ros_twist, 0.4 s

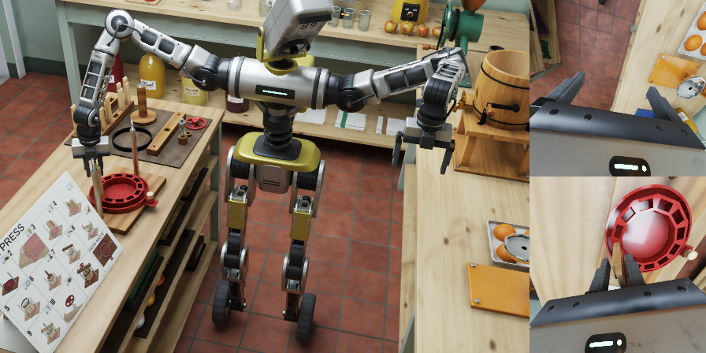R 259 -542 132, 0 0 -100, -41 91 0, 28. L 367 423 426, 0 0 -100, 0 100 0, 110. Base. Camera 1641 241 1273, -79 -13 -60, -20 98 5

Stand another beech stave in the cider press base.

right_twist: {linear: {x: 0.001, y: 0.000, z: 0.053}, angular: {x: 0.00, y: 0.00, z: 0.00}}
right_gripper: {position: 0.028}
left_twist: {linear: {x: 0.000, y: 0.000, z: 0.000}, angular: {x: 0.00, y: 0.00, z: 0.00}}
left_gripper: {position: 0.110}
cmd_vel: {linear: {x: 0.000, y: 0.000}, angular: {z: 0.000}}
